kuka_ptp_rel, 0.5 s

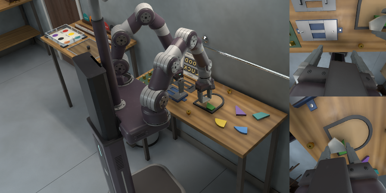R joints -21 42 17 94 -1 28 -69, 446 -42 66, -1 -1 -100, 100 2 -1, 52. L joints -20 13 30 116 0 21 21, 340 86 125, 0 0 -100, 0 -100 0, 94. Torso joints 681. Base. Camera -429 -1226 1226, 32 73 -60, 87 -48 -13

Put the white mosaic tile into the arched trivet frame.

R: PTP_REL {A1 -2.18, A2 9.25, A3 -4.24, A4 -12.99, A5 0.41, A6 7.83, A7 -44.75}
R: GRIP(42.1)
L: GRIP(94.0)
